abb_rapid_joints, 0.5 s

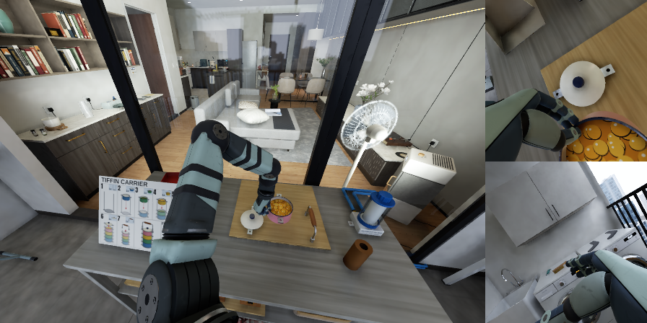R joints 33 134 76 122 -66 12 0, 302 -588 339, 98 20 -7, 21 -97 9, 81, tips 13 -10 103, 18 89 104, 3 90 105, -11 90 102. L joints 139 44 10 102 46 -25 114, 451 400 122, 53 -19 -82, 78 -27 57, 2, tips 12 -31 104, 19 -45 105, 5 -46 105, -9 -36 47. Torso joints 747. Base. Head 56 34. Camera 103 73 699, 46 69 -56, 83 -56 0
T_ROB_R: MoveAbsJ [33.2,134.1,76.4,122.4,-65.9,12.3,-0.2], vmax, fine, tool0;
T_ROB_R: g_MoveTo 80.6;
T_ROB_R: Set_thumb [12.5,-10.4,103.3];
T_ROB_R: Set_index [17.8,89.0,104.3];
T_ROB_R: Set_middle [3.3,89.6,105.3];
T_ROB_R: Set_ring [-10.6,89.9,102.2];
T_ROB_L: MoveAbsJ [138.9,44.1,10.2,102.4,46.0,-25.4,114.2], vmax, fine, tool0;
T_ROB_L: g_MoveTo 1.9;
T_ROB_L: Set_thumb [12.4,-31.0,103.9];
T_ROB_L: Set_index [19.2,-44.9,104.6];
T_ROB_L: Set_middle [5.1,-46.2,105.0];
T_ROB_L: Set_ring [-8.6,-35.5,47.4];
Set_torso [747.2];
Set_base [0.0,0.0,0.0];
Set_head [56.2,34.2];

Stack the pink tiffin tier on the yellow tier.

T_ROB_L: MoveAbsJ [159.6,48.2,-0.5,102.1,57.8,-33.8,114.6], vmax, fine, tool0;
T_ROB_L: g_MoveTo 0.0;
T_ROB_L: Set_thumb [13.5,-40.1,100.8];
T_ROB_L: Set_index [18.6,-40.5,103.2];
T_ROB_L: Set_middle [4.8,-40.5,101.9];
T_ROB_L: Set_ring [-8.5,-35.1,47.7];
